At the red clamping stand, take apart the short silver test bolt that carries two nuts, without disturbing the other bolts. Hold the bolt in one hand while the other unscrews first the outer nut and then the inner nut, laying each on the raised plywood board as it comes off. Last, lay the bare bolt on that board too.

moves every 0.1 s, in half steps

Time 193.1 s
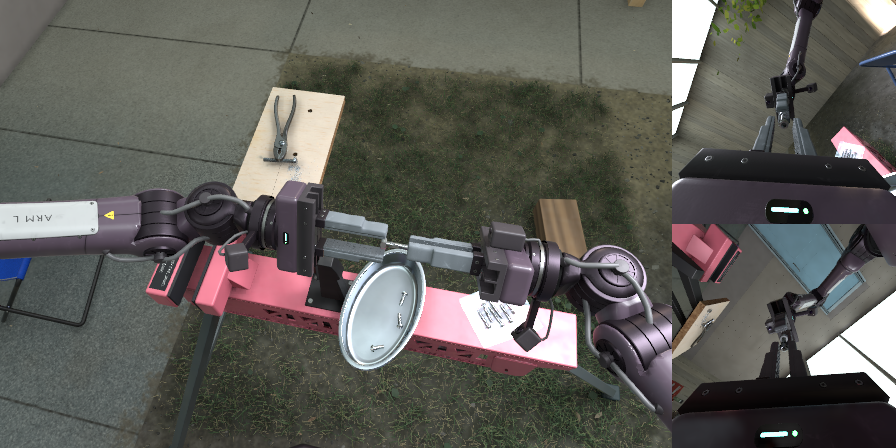C561 R515626313403500523484429431012e591605216 L508626315597500477491592462025e373598306

R497498497440500514500 L499498499558500486500
R497498497452500513500 L499498499548500487500
R497500497455500510500 L497500497546500489500
R499498499458500510500 L498500496542500490475e538450500
R497498497465500508500 L498498496535500492500e569416497
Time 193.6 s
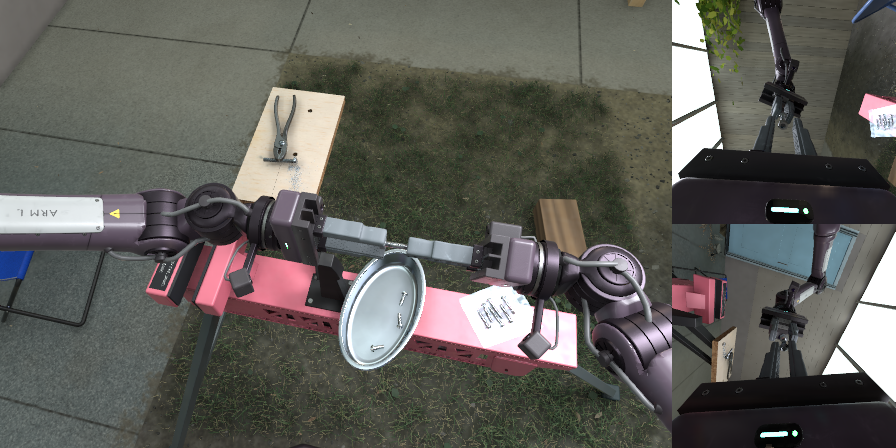C561 R515626313403500523493405469012e591606215 L508626314597500476502600505025e378590306

R500498497473500508500 L500494500527500495500e571424492
R500498497486500503500 L499496501514500497500
R497498497 L497498500e514494502
Le507500504
hold
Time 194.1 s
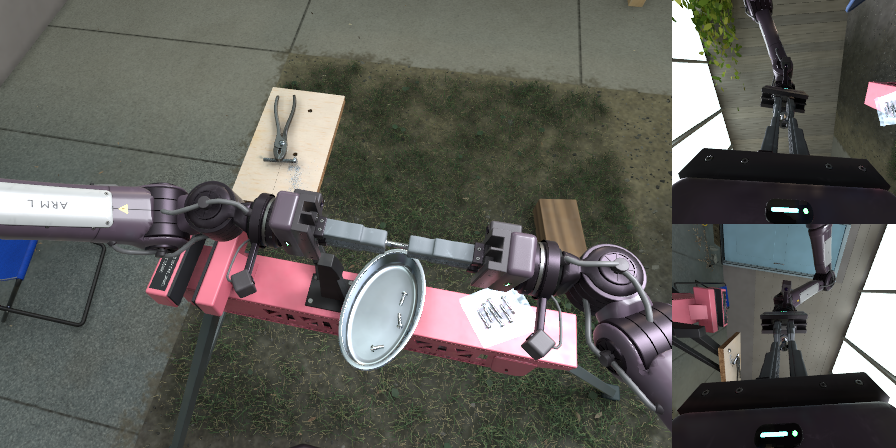C561 R515626314403500523495403478012e591606215 L508626315597500476503599515012e387579305

hold
hold
R498500496549500489500 L501500496452500510500e461550510
R498498496597500476500 L501500496404500522500e430592513
R491498497612500472500 L497498497388500526500e438588507
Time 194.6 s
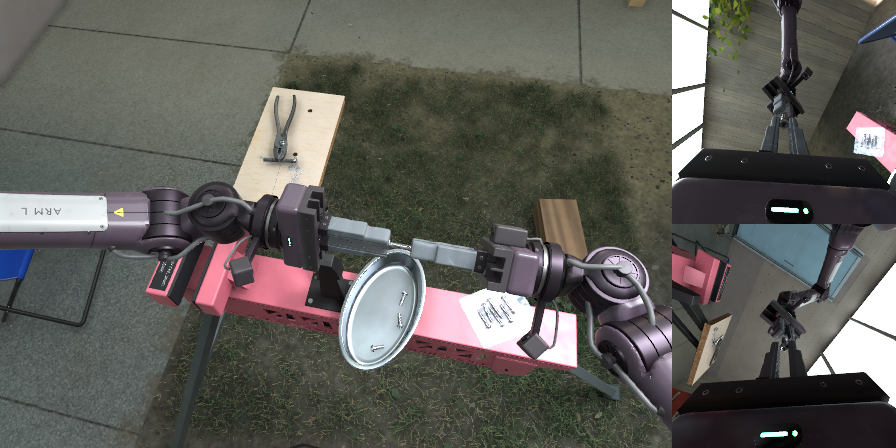C561 R516626313403499523485424437012e591606215 L509626315597500476493595468012e379589306

R491498497614500470500 L494498497386500527500e460570504
R494498497615500471500 L498498496386500527500
R497498497615500471500 L501498496388500528500
R497498497614500473500 L501500496388500528500
R496498499614500473500 L500498497386500527500e497526503
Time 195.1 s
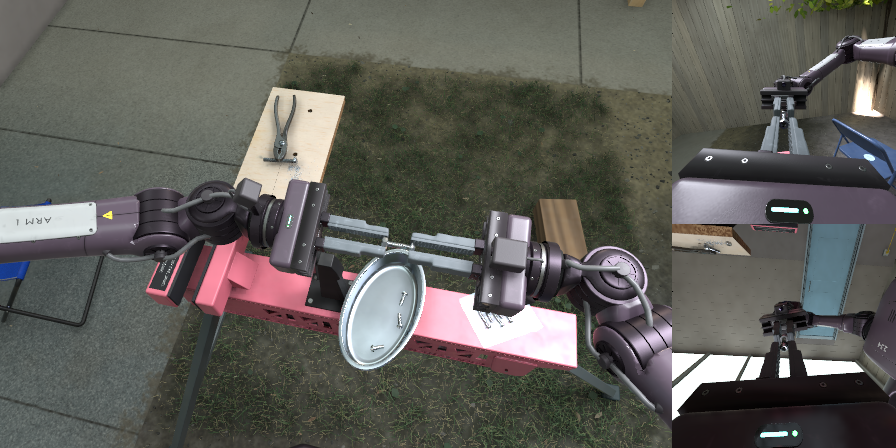C561 R516626313403500523478525406012e591602217 L509626315597500477477512403012e371603306

R494498497615500471500 L498498496386500527500
R494498497615500471500 L498498496386500527500
R494498497614500473500e492468526 L498498496386500527500e500524500
R496498499614500473500 L498498496388502526500
R497498497614500473500 L498500496388502526500
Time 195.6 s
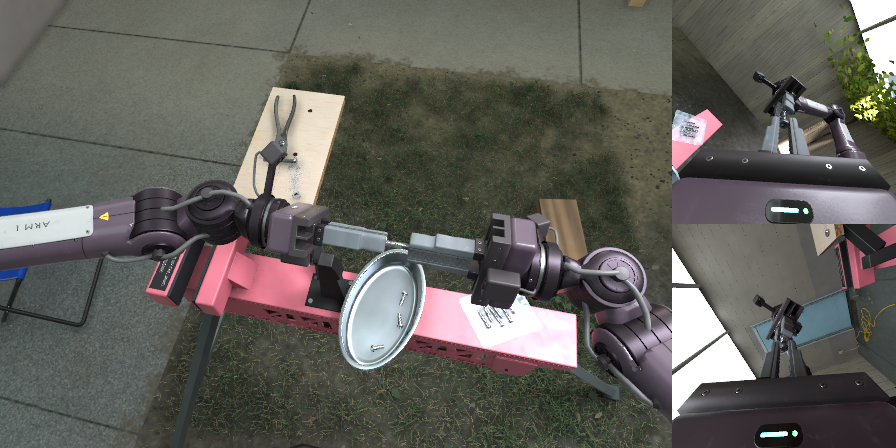C561 R515626313403500523496598482012e589594221 L509626315597500477487416447012e369609306

R497498497614500473500 L498500496386500527500e499526501
R497496497614500473500 L497498494386500527500
R496496499614500473500 L496498496386500527500e499522499
R496498499614500473500e482470533 L497500497386502527500
R499498499615500471500 L497500497386502527500
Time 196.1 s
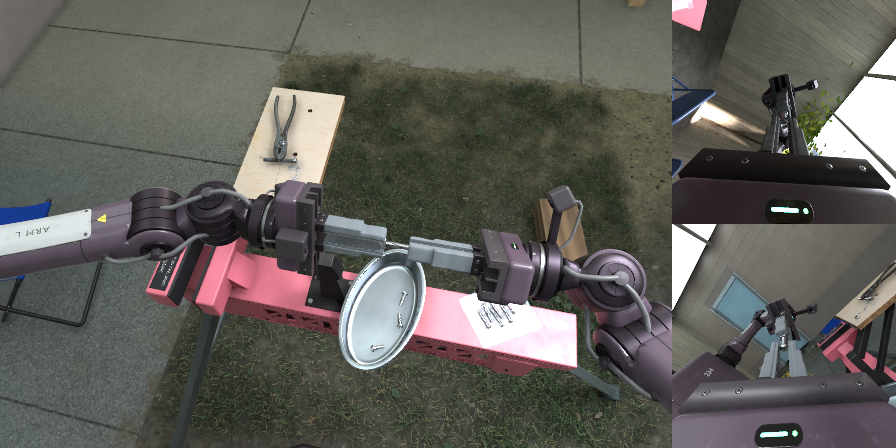C561 R515626313403500523519560578012e586587227 L508626315597500477512415551012e367616305

R499498499614500473500 L496500499386500527500e499518499
R497498497615500474500 L494500497386500527500
R497498497615500474500e482482533 L494500497386502527500
R499496499614500473500 L496500499386502527500
R499498499614500473500e495496514 L496500499386500527500e503522500
